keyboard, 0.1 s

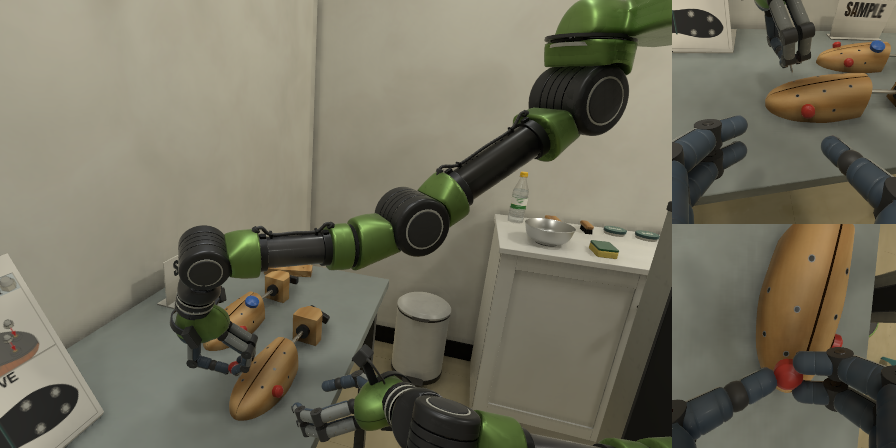R -154 483 614, 42 90 13, 90 -40 -14, 10, tips 0 -13 129, 12 15 130, -12 13 129. L -6 460 525, -79 42 45, 50 1 87, 59, tips 0 39 145, 12 -37 146, -12 -37 146. Base. Camera 543, 2 32 95, 100 -5 0

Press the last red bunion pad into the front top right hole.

R> d2 f4 w1 j1 x10
